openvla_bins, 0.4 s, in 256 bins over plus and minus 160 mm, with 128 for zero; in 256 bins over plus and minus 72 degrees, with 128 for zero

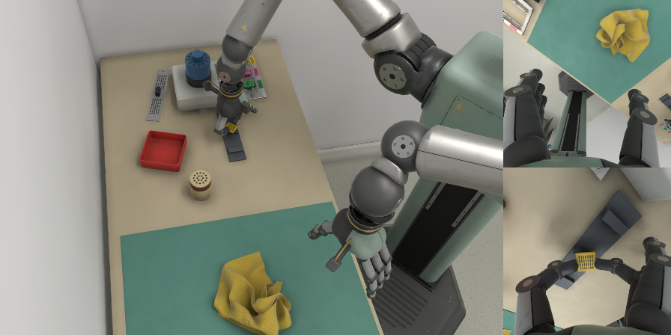R -61 -117 1398, -4 57 82, 54 -68 49, 22, tips 0 -22 129, 23 87 140, 0 18 131, -23 93 137. L 177 170 904, -4 58 81, -74 -56 37, 126, tips 0 76 145, 23 -74 147, 0 -74 147, -23 -74 147. Base. Camera 1101, 4 -58 -81

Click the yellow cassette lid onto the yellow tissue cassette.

128 130 130 127 128 127 14 128 128 128 128 128 128 128 128 128 128 128 128 128 128 128 128 128 128 255 128 128 128 128 128 128 128 128 128 128 128 128 128 128 128
